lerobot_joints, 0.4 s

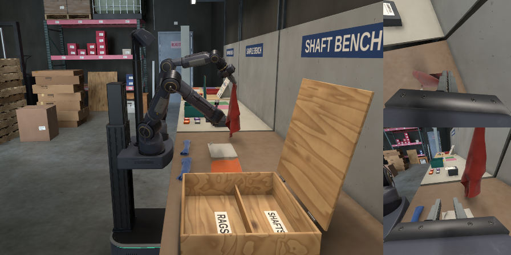R joints 22 27 21 108 52 61 -124, 441 -57 993, 4 95 -30, 100 -5 0, 30. L joints -60 31 -53 63 -19 67 82, 587 156 1201, 61 26 -75, 77 -44 47, 2. Torso joints 437. Base. Camera 296 -1852 1374, 0 97 -23, 100 0 -1
{"right_j1.pos": 22.3, "right_j2.pos": 26.7, "right_j3.pos": 20.5, "right_j4.pos": 107.9, "right_j5.pos": 52.2, "right_j6.pos": 60.7, "right_j7.pos": -124.2, "right_grip.pos": 27, "left_j1.pos": -59.6, "left_j2.pos": 31.3, "left_j3.pos": -53.0, "left_j4.pos": 62.6, "left_j5.pos": -18.6, "left_j6.pos": 66.9, "left_j7.pos": 81.7, "left_grip.pos": 2, "t1.pos": 436.8, "forward.pos": 0.0, "left.pos": 0.0, "turn_left.pos": 0.0}

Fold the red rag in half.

{"right_j1.pos": 22.7, "right_j2.pos": 28.8, "right_j3.pos": 22.4, "right_j4.pos": 109.8, "right_j5.pos": 56.3, "right_j6.pos": 59.5, "right_j7.pos": -128.1, "right_grip.pos": 27, "left_j1.pos": -63.6, "left_j2.pos": 31.7, "left_j3.pos": -56.6, "left_j4.pos": 56.9, "left_j5.pos": -19.4, "left_j6.pos": 81.2, "left_j7.pos": 90.0, "left_grip.pos": 0, "t1.pos": 436.8, "forward.pos": 0.0, "left.pos": 0.0, "turn_left.pos": 0.0}
